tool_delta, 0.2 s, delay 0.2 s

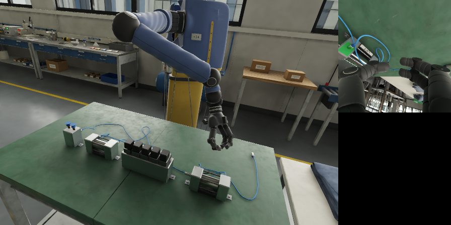R 293 531 689, 21 83 -52, 79 17 59, 21, tips 0 -23 159, 15 21 160, -15 21 160. Base. Camera 1473, 3 46 89, 100 -8 0

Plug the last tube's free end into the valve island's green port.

R480559503498492415499t500500500i500500500m500500500 B500500500
